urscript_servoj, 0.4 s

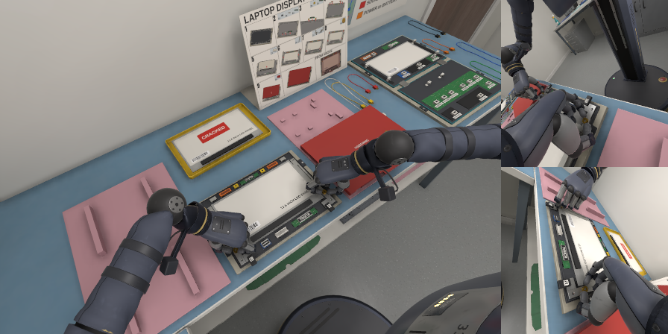R joints 31 61 -53 130 50 -53 14, 411 -154 0, 4 4 -100, 67 74 5, 5, tips 16 31 106, 19 59 108, 7 45 63, -10 43 56, -22 42 51. L joints 63 42 -77 96 110 -79 -82, 421 122 2, -4 -4 -100, 63 78 -6, 6, tips 20 -31 107, 20 -59 108, 7 -45 63, -10 -43 56, -22 -42 51. Torso joints 643. Base. Camera 216 185 634, 50 -30 -82, -58 -82 -5
servoj([0.5435, 1.0626, -0.9274, 2.2613, 0.8797, -0.9326, 0.2513]) # right
rq_move(240) # right
set_thumb([0.016, 0.031, 0.106]) # right
set_index([0.019, 0.059, 0.108]) # right
set_middle([0.007, 0.045, 0.063]) # right
set_ring([-0.010, 0.043, 0.056]) # right
set_little([-0.022, 0.042, 0.051]) # right
servoj([1.0980, 0.7407, -1.3427, 1.6755, 1.9166, -1.3787, -1.4349]) # left
rq_move(239) # left
set_thumb([0.020, -0.031, 0.107]) # left
set_index([0.020, -0.059, 0.108]) # left
set_middle([0.007, -0.045, 0.063]) # left
set_ring([-0.010, -0.043, 0.056]) # left
set_little([-0.022, -0.042, 0.051]) # left
set_torso([0.643])
set_base([0.000, 0.000, 0.0000])

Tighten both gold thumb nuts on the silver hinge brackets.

servoj([0.8241, 1.0373, -1.1181, 2.0073, 1.6142, -0.9676, -0.7432]) # right
rq_move(242) # right
set_thumb([0.017, 0.032, 0.106]) # right
set_index([0.019, 0.061, 0.108]) # right
set_middle([0.007, 0.042, 0.071]) # right
set_ring([-0.010, 0.041, 0.062]) # right
set_little([-0.021, 0.040, 0.056]) # right
servoj([1.0153, 0.9516, -1.3257, 1.9455, 1.6789, -0.9361, -0.7935]) # left
rq_move(241) # left
set_thumb([0.019, -0.032, 0.106]) # left
set_index([0.019, -0.061, 0.108]) # left
set_middle([0.007, -0.044, 0.070]) # left
set_ring([-0.010, -0.041, 0.061]) # left
set_little([-0.021, -0.040, 0.055]) # left
set_base([0.000, 0.000, -0.0002])
